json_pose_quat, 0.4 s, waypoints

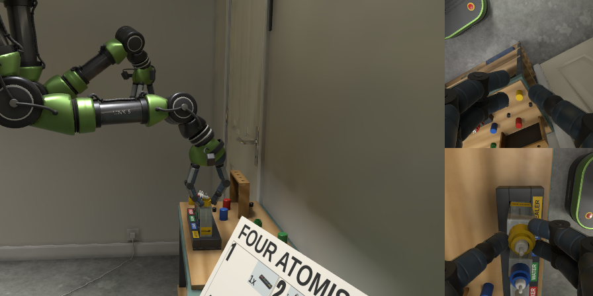R 589 -100 956, 1 0 -100, -100 -7 -1, 18, tips 0 -18 145, 12 17 147, -12 19 147. L 424 341 1141, 0 0 -100, 58 82 0, 17, tips 0 18 145, 12 -17 147, -12 -16 146. Base. Camera 466 -1089 1251, 16 97 -16, 99 -15 3
{"right": {"position": [0.589, -0.100, 0.956], "rotation": [0.002, -0.733, 0.680, -0.005], "gripper": 0.018, "thumb": [0.000, -0.018, 0.145], "index": [0.012, 0.017, 0.147], "middle": [-0.012, 0.019, 0.147]}, "left": {"position": [0.424, 0.341, 1.141], "rotation": [0.001, 0.302, 0.953, 0.002], "gripper": 0.017, "thumb": [0.000, 0.018, 0.145], "index": [0.012, -0.017, 0.147], "middle": [-0.012, -0.016, 0.146]}, "base": [0.000, 0.000, 0.000]}

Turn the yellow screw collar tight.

{"right": {"position": [0.589, -0.101, 0.956], "rotation": [0.001, -0.527, 0.850, 0.000], "gripper": 0.001, "thumb": [0.000, -0.007, 0.142], "index": [0.012, 0.009, 0.144], "middle": [-0.012, 0.010, 0.144]}, "left": {"position": [0.424, 0.340, 1.141], "thumb": [0.000, 0.017, 0.145]}}
